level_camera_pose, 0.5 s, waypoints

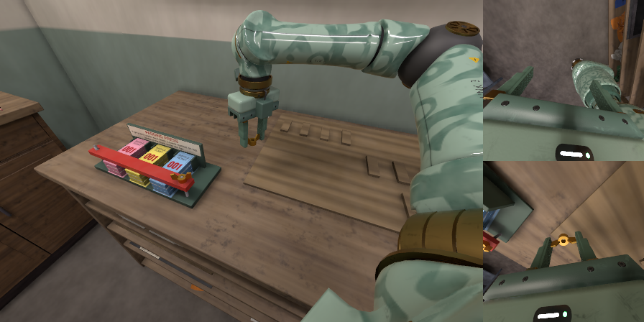R 28 268 391, 0 100 0, 81 -1 58, 44. L -436 328 -175, 0 100 0, 80 0 60, 110. Base. Head -37 41. Camera 387, 0 66 75, 100 0 0
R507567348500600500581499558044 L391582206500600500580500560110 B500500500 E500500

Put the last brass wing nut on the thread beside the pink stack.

R507567348501600500581499558035 B541523500
